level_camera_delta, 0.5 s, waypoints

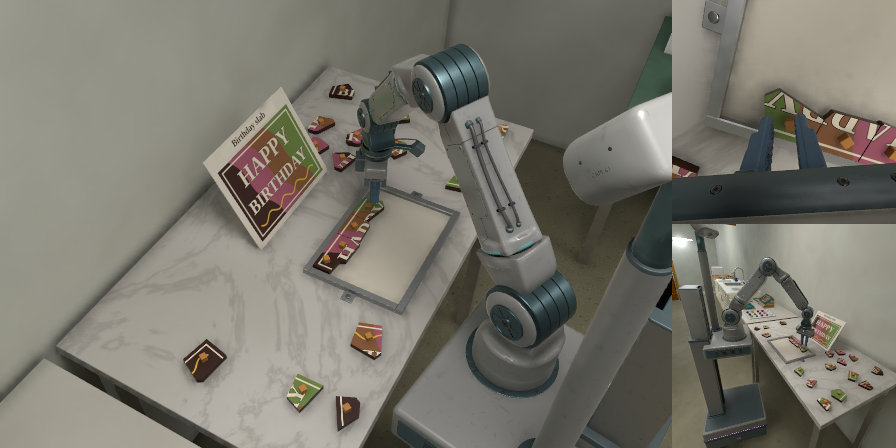R 83 1062 1087, 0 100 0, -7 0 -100, 19. Base. Camera 1124, 0 73 68, 100 0 0

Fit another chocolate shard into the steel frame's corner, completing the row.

R688487579499529501500 B500500500
